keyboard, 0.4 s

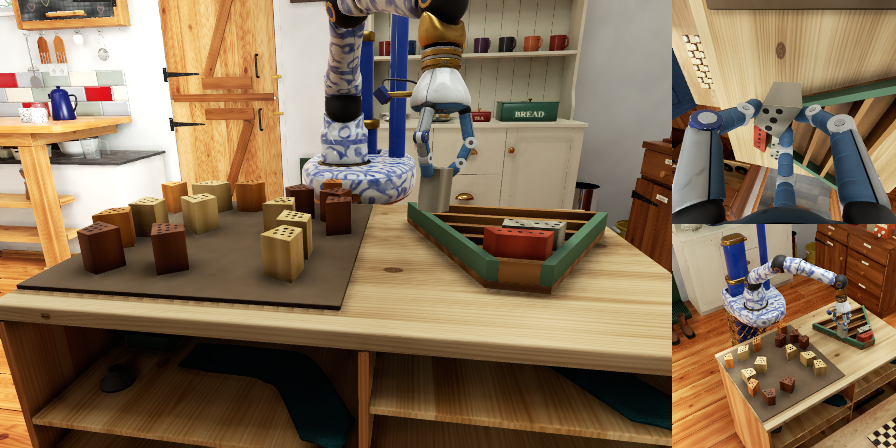R 158 125 670, -3 98 -19, 60 17 78, 33, tips 0 -36 147, 16 11 147, -14 12 147. Base. Camera 285, -1 30 95, 100 2 0

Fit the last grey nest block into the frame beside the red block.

> d65 f18 s8 k1 q18 x15
